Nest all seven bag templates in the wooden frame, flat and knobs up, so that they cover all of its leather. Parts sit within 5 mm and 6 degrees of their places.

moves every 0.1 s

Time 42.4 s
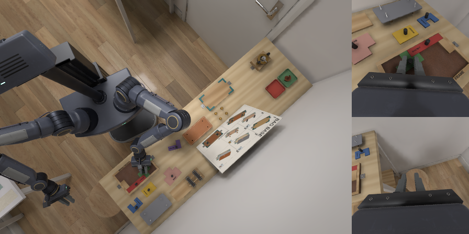C584 R357793155535567435412500453022e300699238 L455814193505566425400500493022e506728268

hold
hold
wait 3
L500489504500499500500
L501479504500496500500
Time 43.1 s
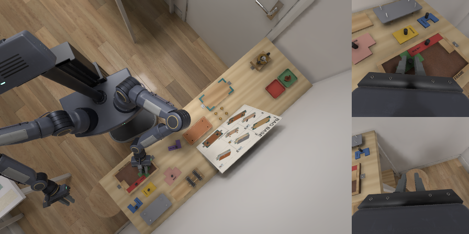C584 R357793155535567435412500453022e300699239 L455814193505566425400500493021e506726269

L503474493500488500500
L505475479500480500511
L506482468500474500500e474499469
R500499501 L506492464500473500500
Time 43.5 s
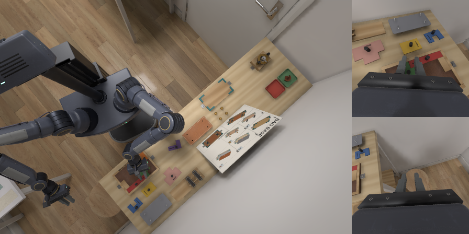C584 R356793155535567435412500453022e300699238 L457803185525566429406500466021e497721262

L506499466500477500500
L505500469500481499500
L505503479499489499500
L504506488499496500500
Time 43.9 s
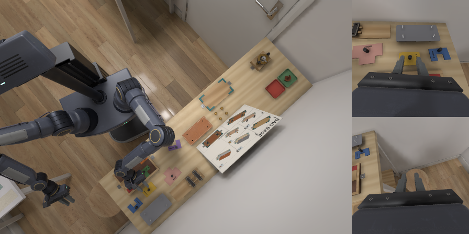C584 R356793155535567435412500453022e301699239 L459803172544566439419500442032e487726250

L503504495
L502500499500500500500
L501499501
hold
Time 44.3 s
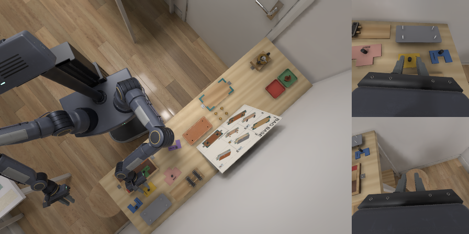C584 R356792155535567435412500453022e300699239 L460804170544566440419500441032e487727249

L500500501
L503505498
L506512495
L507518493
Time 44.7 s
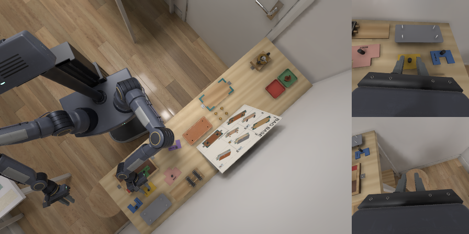C584 R356793155535567435412500453022e300699239 L461808168544566440419500441032e487729248

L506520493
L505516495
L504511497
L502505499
